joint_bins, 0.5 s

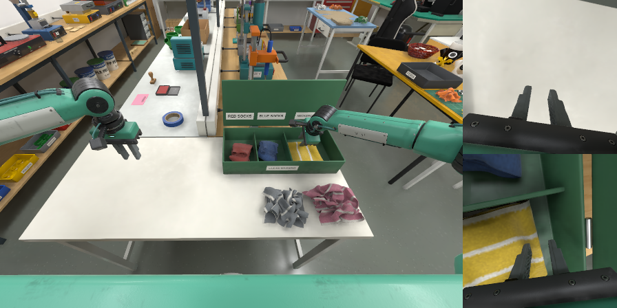R joints 84 47 -105 83 -109 53 -44, 728 -332 44, 39 0 -92, 92 0 39, 28. L joints 95 64 -94 117 91 -89 53, 507 321 198, 0 1 -100, 0 100 1, 28. Torso joints 691. Base. Head 0 49. Camera 134 0 629, 66 0 -75, 0 -100 0

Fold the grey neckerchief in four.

144 134 128 139 145 148 122 65 128 128 128 128 128 128 128 64 128 128 128 128 128 128
